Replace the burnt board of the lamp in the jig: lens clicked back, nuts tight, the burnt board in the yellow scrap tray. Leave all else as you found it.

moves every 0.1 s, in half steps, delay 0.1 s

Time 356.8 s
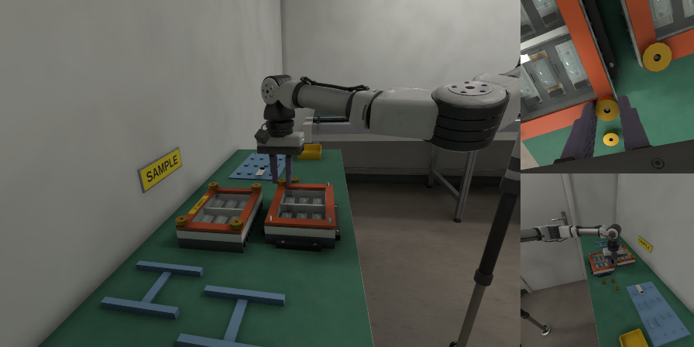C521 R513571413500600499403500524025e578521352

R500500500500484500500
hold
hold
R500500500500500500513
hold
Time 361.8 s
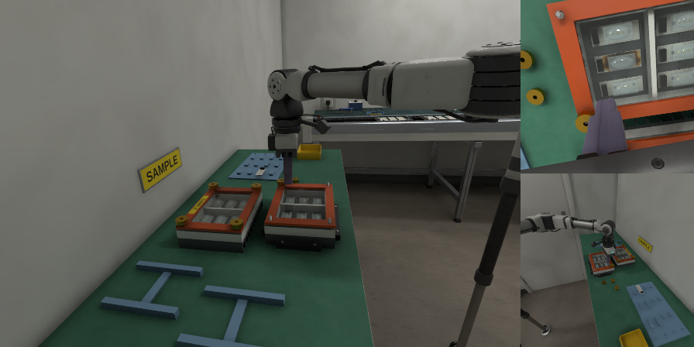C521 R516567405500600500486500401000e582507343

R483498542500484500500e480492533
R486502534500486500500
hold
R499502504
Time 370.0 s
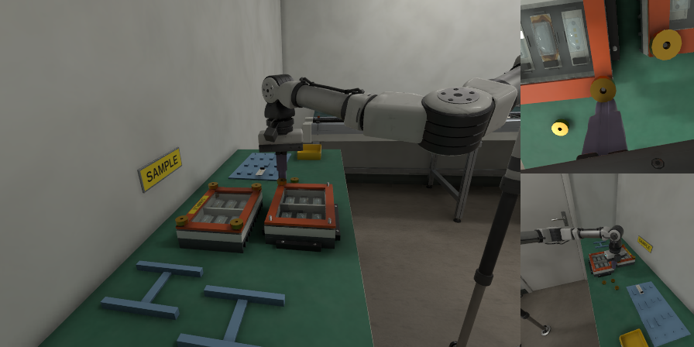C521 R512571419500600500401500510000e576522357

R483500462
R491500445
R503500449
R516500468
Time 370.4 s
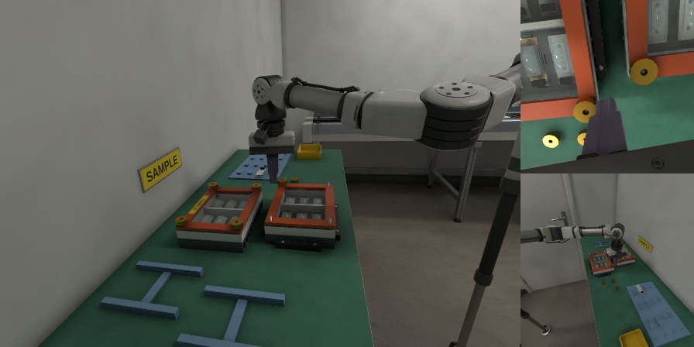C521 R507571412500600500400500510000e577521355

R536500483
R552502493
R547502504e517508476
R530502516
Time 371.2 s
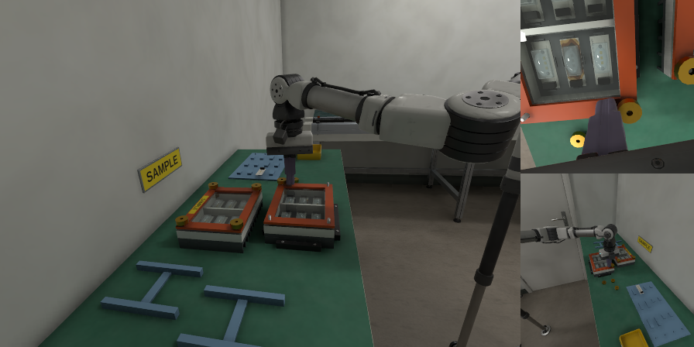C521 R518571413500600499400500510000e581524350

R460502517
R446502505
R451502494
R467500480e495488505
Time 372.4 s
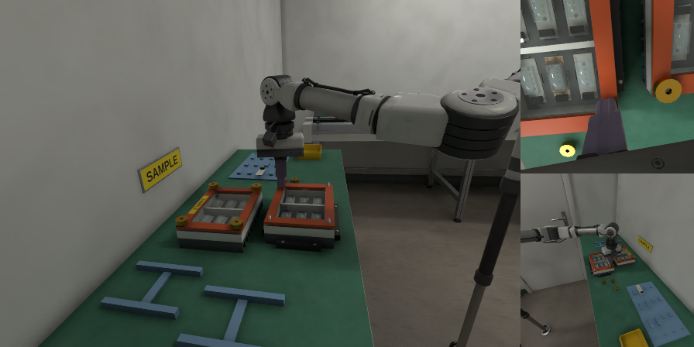C521 R513571407499600500400499510000e581524349

R516500534e493498511
R507502552e483496526
R492502551e482496531
R482502535
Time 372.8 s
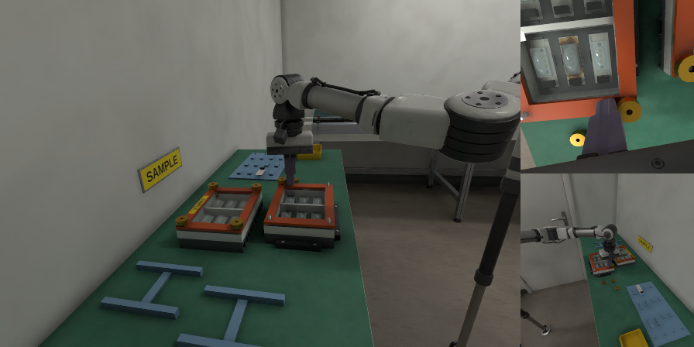C521 R518571413500600499400500510000e581524350

R460502517
R446502505
R453500494
R467498482
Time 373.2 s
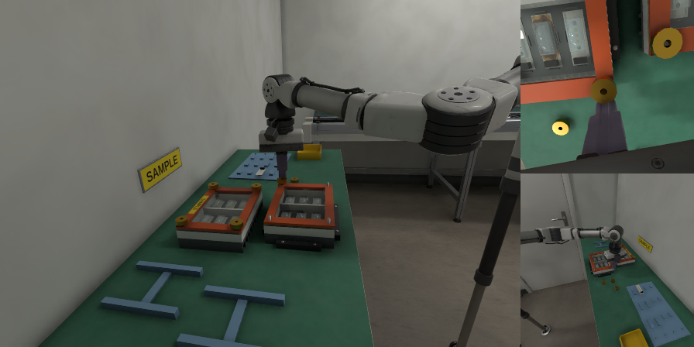C521 R512571419500600500401500510000e577523357

R481498462
R491500447e512492470
R504500451e516500468
R512500468e515504474
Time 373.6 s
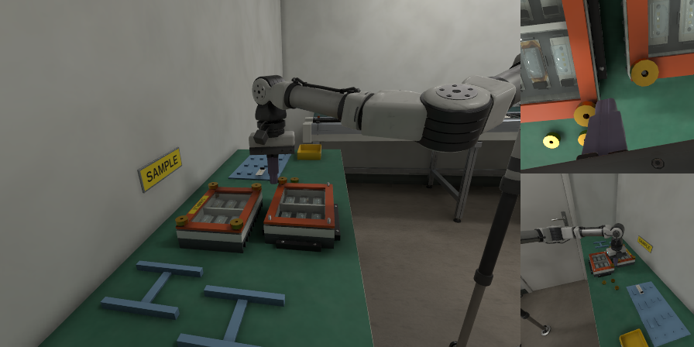C521 R507571412500600500400500510000e577521355

R522500485e513506478
R525500491
R517500490
R504500487500500500533
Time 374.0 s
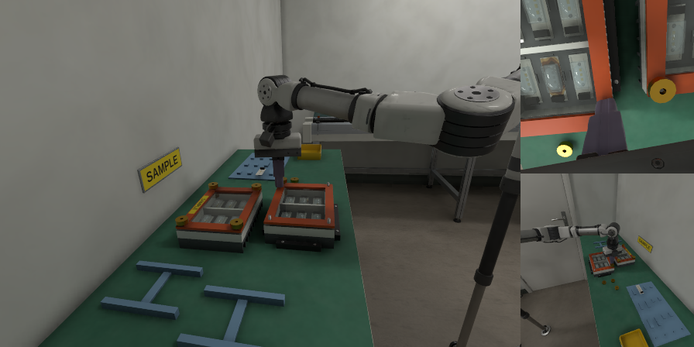C521 R511571408500600500400500510000e580523350

hold
hold
R500500500
hold
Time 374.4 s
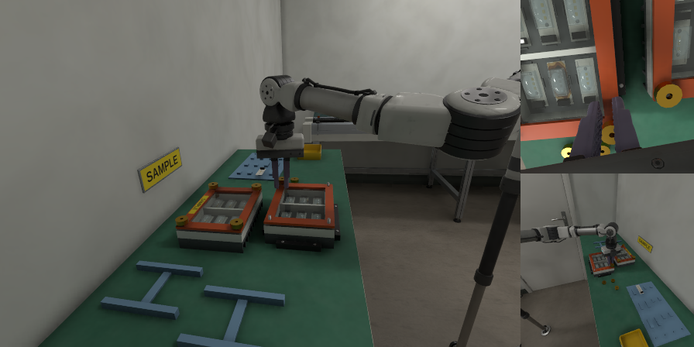C521 R512571406500600500400500510021e581523349

hold
hold
hold
R503500526
R504500548500500500467
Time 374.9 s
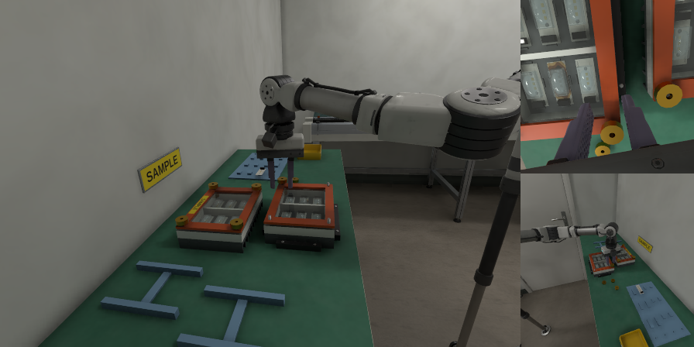C521 R512571406500600500400500510033e581523349

R503500542
hold
hold
hold
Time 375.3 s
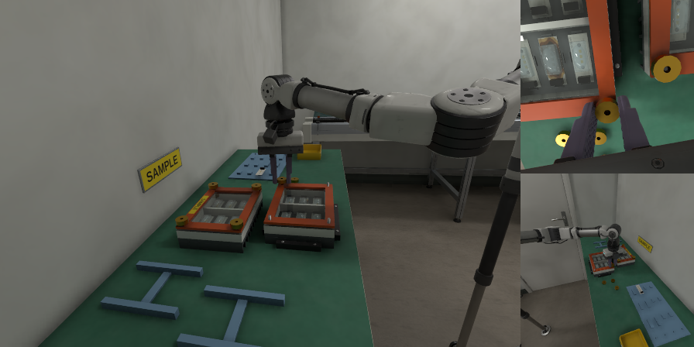C521 R513571413500600500400500510024e579523353

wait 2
R500496498
R500490500
R500486500
R500486500
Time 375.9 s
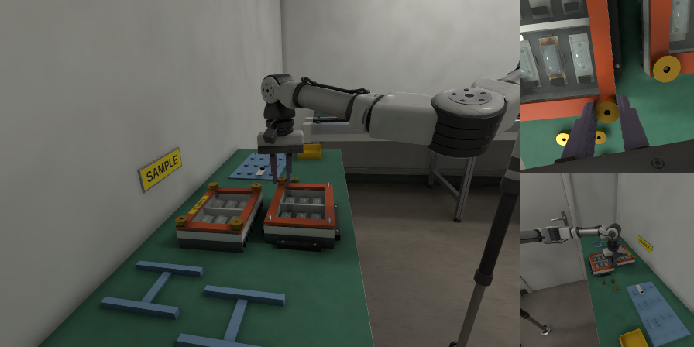C521 R513570413500600500400500510024e579523353

hold
hold
hold
R507484507500546500500e496480497
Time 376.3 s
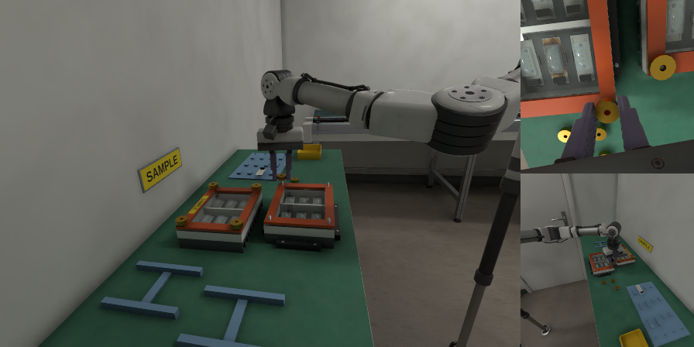C521 R513568413500600500400500510024e578522353

R516470518500592500500e493466495
R526474529500616500500e494474499
R535488538500616498500e496482501
R540500545500616498500e495492507
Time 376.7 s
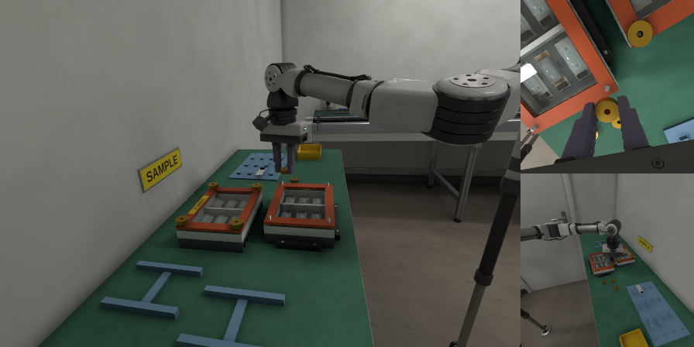C521 R515564416499600500419499558024e578518352

R543500549500616500500e495490507
R543502551500618498500e493494511
R545502549500618498500e492492513
R543504549500616498500e492490513
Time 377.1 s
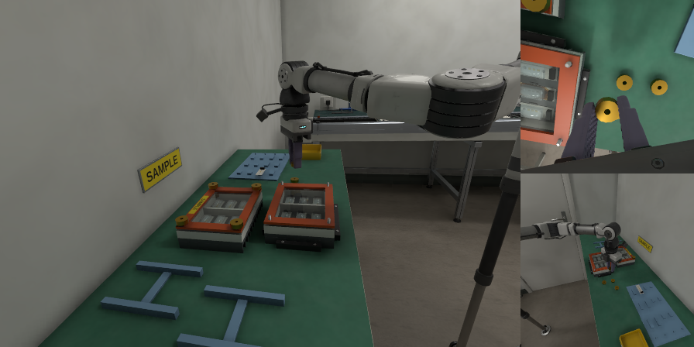C521 R524564426500600500489500599024e577516353

R542504547500616500500e492488513
R542508547500616500500e490492517
R542518547500614500500e490496519
R536548542500598500500
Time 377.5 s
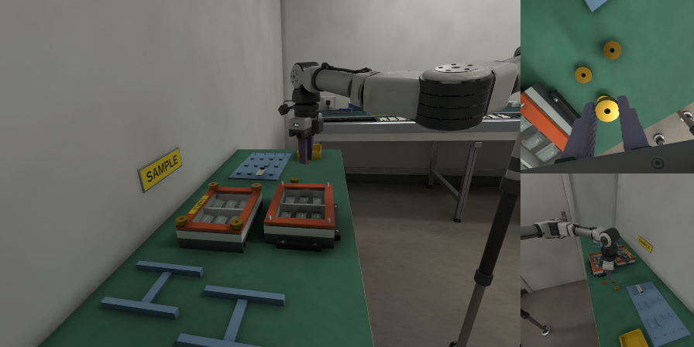C521 R533565436500600500566500575024e575514356

R528576531500576500500
R516584516500544498500
R505572505
R498548500
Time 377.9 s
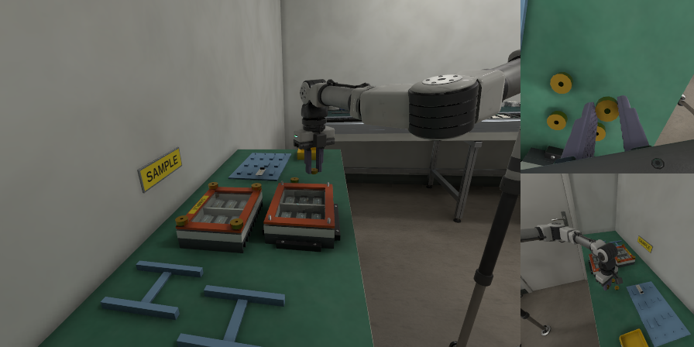C521 R539578443500600500596500528024e574519360

R498526498
R500514498
R500514500
hold
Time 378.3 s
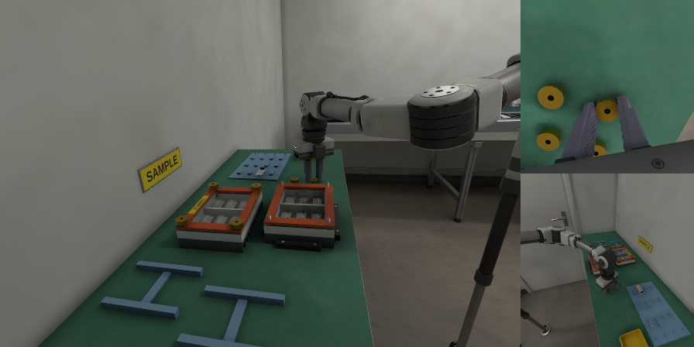C521 R539584443500600500596500527024e575523360

hold
R500510498500500500513e500496498
R500498498
R499466496501494504500
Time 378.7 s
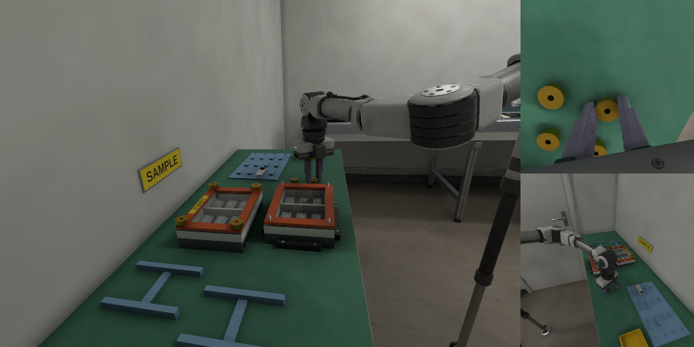C521 R539584443500600500596500527024e575522360

R496432488501484510497
R490420467504458528485
R481434446504432546500
R475456433503416556500e527482442
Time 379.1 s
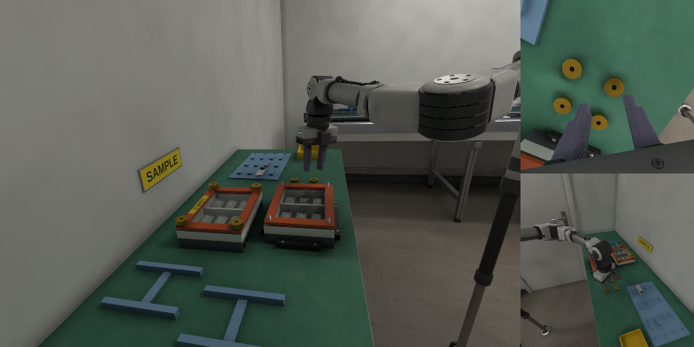C521 R537572438486599501588512547033e576518355

R477472430499416559500
R480478424494430559500
R485478415485450556500
R499478395474494548500e533456443
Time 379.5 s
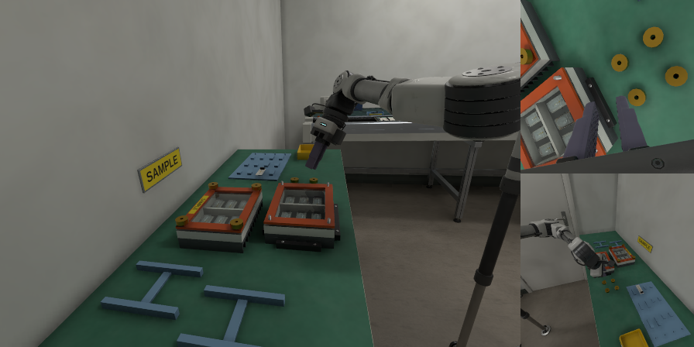C521 R533565423451585482540541582022e581515346

R511478384460540533500e564418401
R523478382450576521500e601386378
R530484389447592511500e635374378
R533500395445596509500e656376395
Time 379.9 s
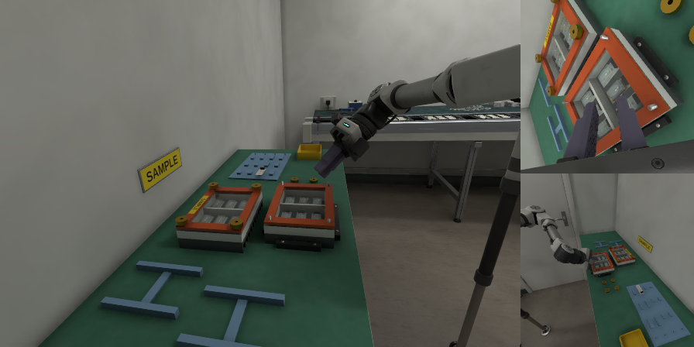C521 R536561400426565482549570552022e593501329

R532518403447592511500e654398424
R520544435463564509500
R506560471482532504500
R497548494
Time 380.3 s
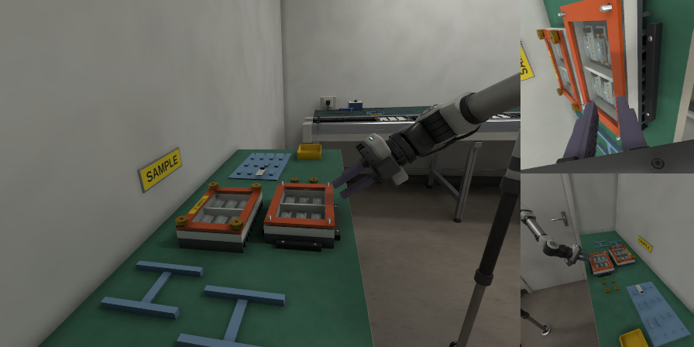C521 R541566384418557506557582497022e621482312

hold
hold
hold
R498500502
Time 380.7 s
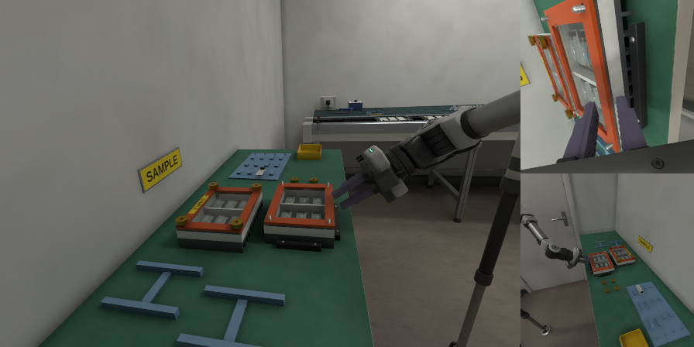C521 R541570384418557507557582495022e622487311

hold
R495504505
R489512511502500500500
R484516514504500499500
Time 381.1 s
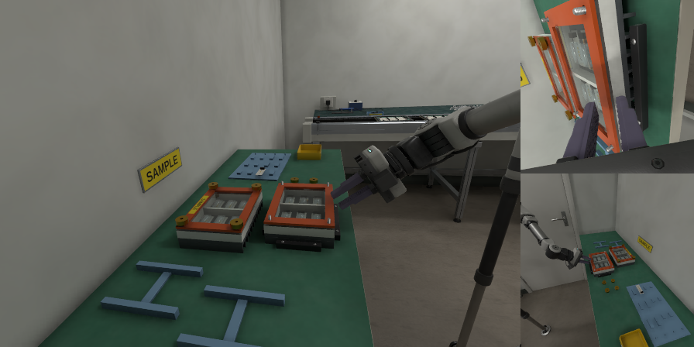C521 R540570385418557507557582495022e621487311

R481510510
R485502506
hold
hold
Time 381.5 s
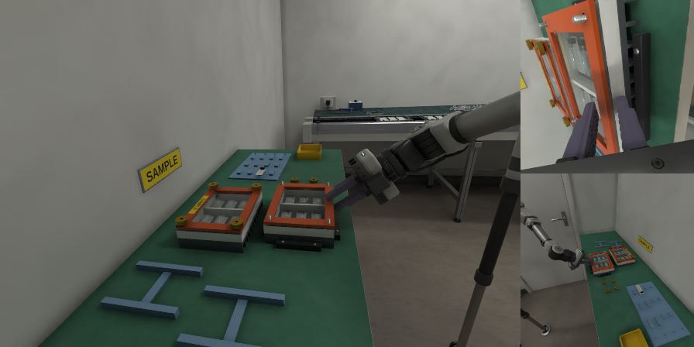C521 R538572386419558508558581497022e618490312

R490496499
R490494499
R490492499
R490490501
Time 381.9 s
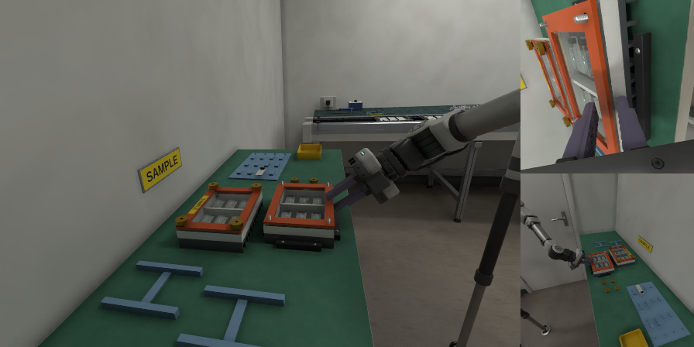C521 R538572386419558508558581496023e618489312

R490492501
R490492501501500504500
R492488501501504508500
R492486501502508512500
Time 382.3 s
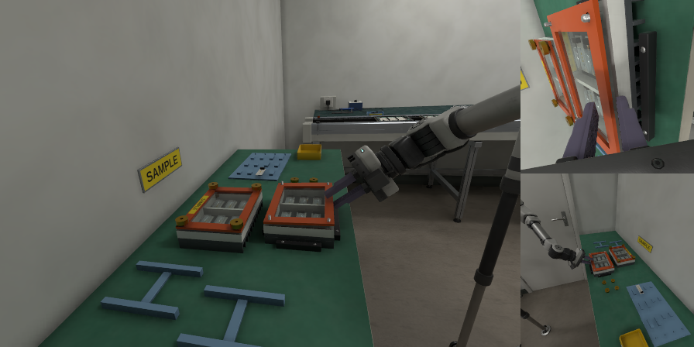C521 R537570386419558508558582496022e618488313

R496488501502512516500
R496488501503514522500
R496492499504514530500
R498496500507512535500
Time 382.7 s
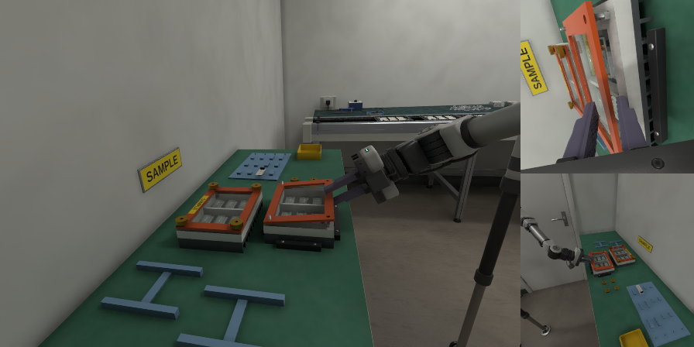C521 R537568387413547516546588493022e624492309

R496498501509508539500e571614485
R496500502509504539478
R494500503507500535500
R494500503506500529500
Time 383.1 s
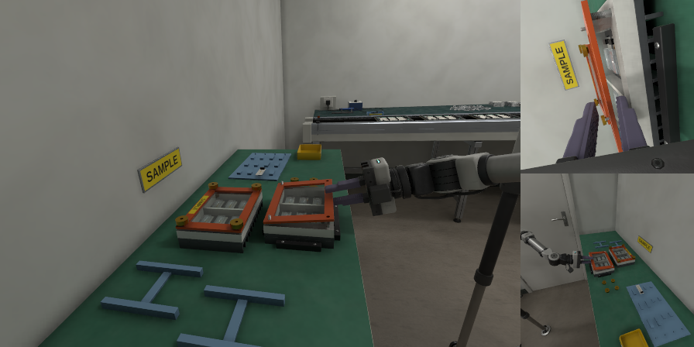C521 R536567387405521522521598497022e638514306

R496502502504500518500
R500506500
R500508500
R502510500
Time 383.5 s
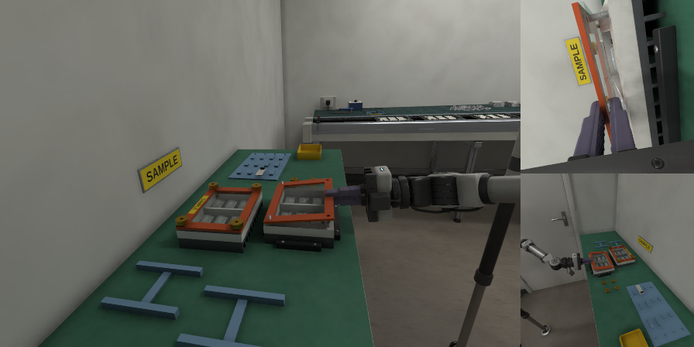C521 R535568387403510522510599499008e644527308

hold
hold
hold
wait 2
R502500500502500502500
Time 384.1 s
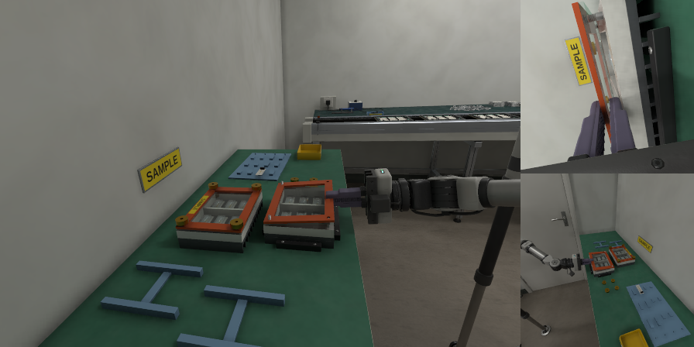C521 R535569387403509522509600499008e645529309

R502496500503500508500
R500490500504500512500
R500482500504500514500
R500482500501500510500
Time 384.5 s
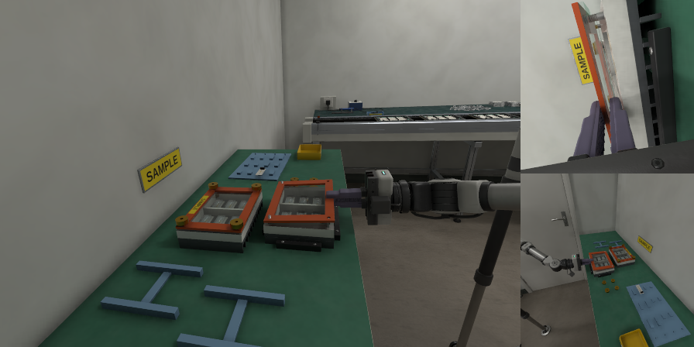C521 R535568387403505522505600501008e647531309

R500482500501500506500
R500484500
hold
R500494498
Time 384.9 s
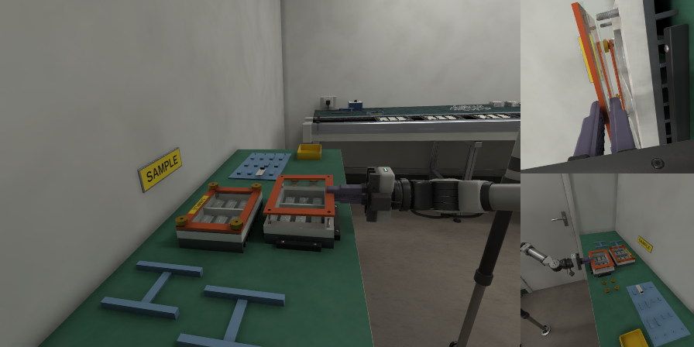C521 R535565387402500522501600501008e648532310

hold
hold
hold
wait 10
R496492472500498502500
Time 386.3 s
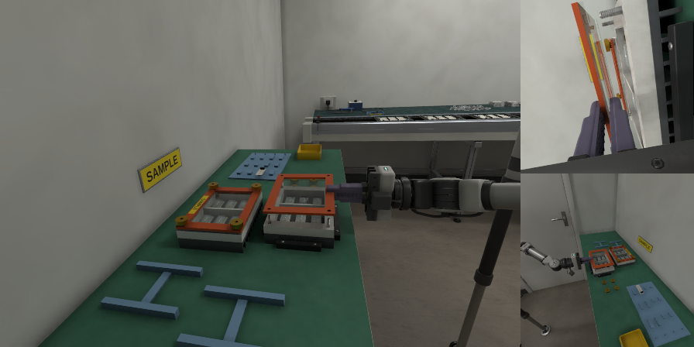C521 R535564387402500522501600501008e649532309

R495486442500496502500
R501488411500488502500
R511494396500482502500e557476491
R518496387500478502500
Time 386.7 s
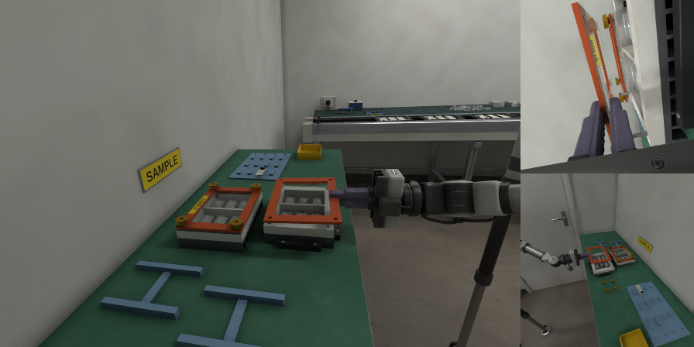C521 R535563374401500517501600501008e654529308

R520496387500476502500
R520496389500474502500
R518498389500474502500
R518498387500476502500e545484502
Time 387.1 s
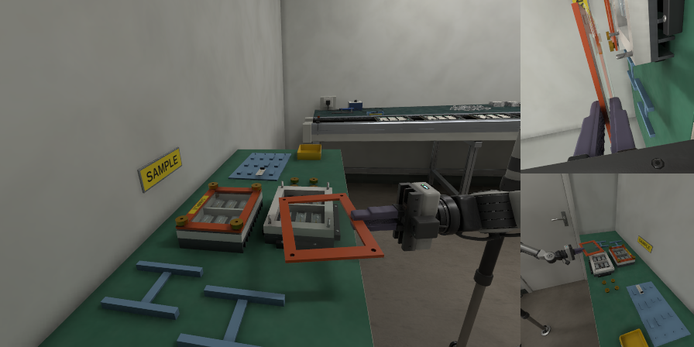C521 R539563350400500500500600502008e667524307

R516506391500478502500
R514536420500482500500
R510570450500488500500
R503580479
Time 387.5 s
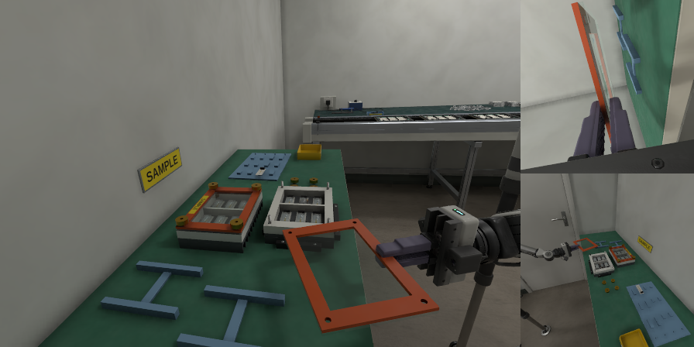C521 R542568331401501485501600502008e675523308

R501570494
R500546502
R500526502
R500512500
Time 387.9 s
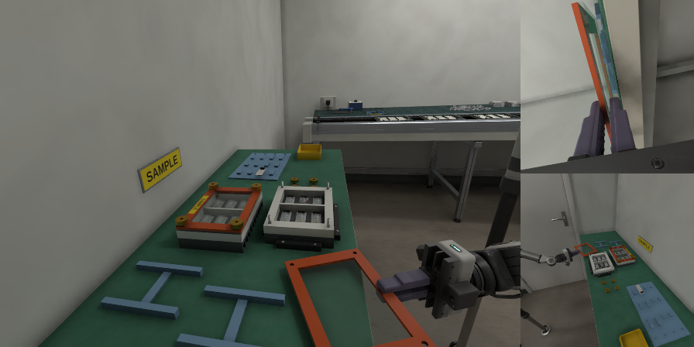C521 R542581329401501484500600502008e674533311

R500510500
hold
R500502502500500500500
hold
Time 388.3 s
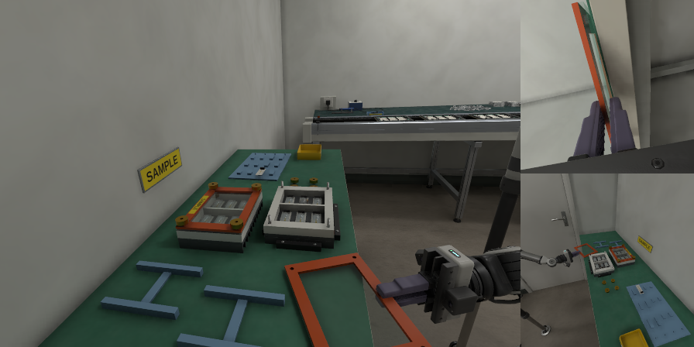C521 R542582329401500484500600501008e673535312

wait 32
R500500500
R500502500500500500514
hold
hold
hold
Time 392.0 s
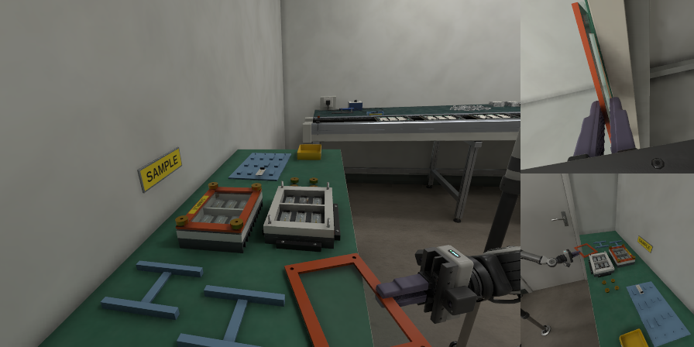C521 R542582329401500484500600501012e673535312

R504500499e499492496
R521500503
R537498507
R545492508
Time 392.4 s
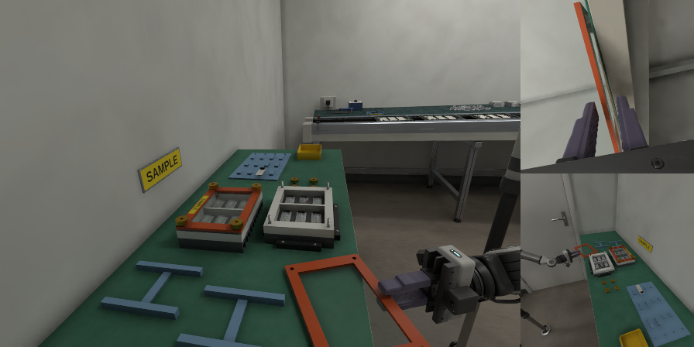C521 R544583330401500484500600501022e674534312

R541480507502500500500
R521452507506500499500
R500426514518498496491
R481426537547492492500e490460485
